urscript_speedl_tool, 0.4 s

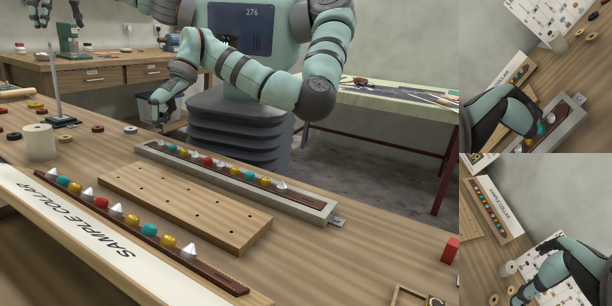R -346 23 702, 0 100 0, -34 0 -94, 81, tips 13 -10 103, 18 89 104, 3 90 105. L -137 231 675, 0 100 0, 57 0 82, 0, tips 20 -39 69, 14 -44 106, 5 -36 67. Camera 299, 2 39 92, 100 -6 0

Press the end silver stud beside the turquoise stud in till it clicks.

speedl(in_tool([0.000, 0.000, 0.000, 0.00, 0.00, 0.00]), a=5) # right
rq_move(0) # right
set_thumb([0.000, 0.000, 0.000]) # right
set_index([0.000, 0.000, 0.000]) # right
set_middle([0.000, 0.000, 0.000]) # right
speedl(in_tool([0.000, 0.000, 0.014, 0.00, 0.00, 0.00]), a=5) # left
rq_move(255) # left
set_thumb([-0.001, 0.000, -0.004]) # left
set_index([0.002, 0.010, -0.003]) # left
set_middle([0.000, -0.001, -0.007]) # left
